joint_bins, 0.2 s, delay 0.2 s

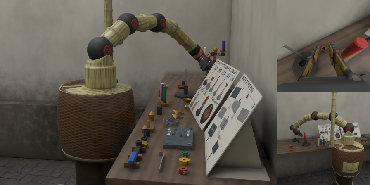R joints -71 57 22 43 126 -65 111, 492 706 86, 72 -17 -67, -23 -97 0, 35. Torso joints 260. Camera 945 -1457 499, -42 88 -22, 90 43 -1

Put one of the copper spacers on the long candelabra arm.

129 129 128 127 128 129 128 67 128
